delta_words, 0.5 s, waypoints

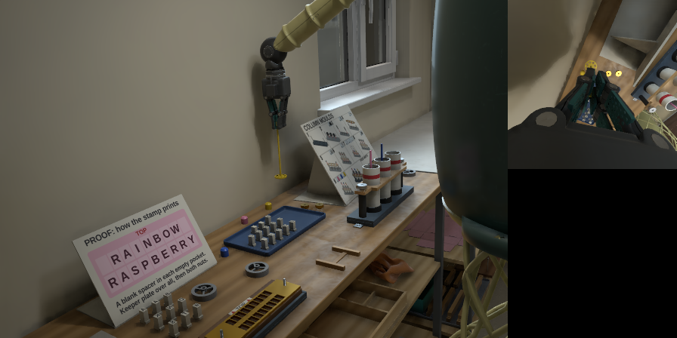R 59 282 1524, 0 100 0, 89 0 -45, 5. Camera 558, -2 27 96, 100 8 0

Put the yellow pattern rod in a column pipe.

R right 104 up 92 near 69 ccw 2 close 5
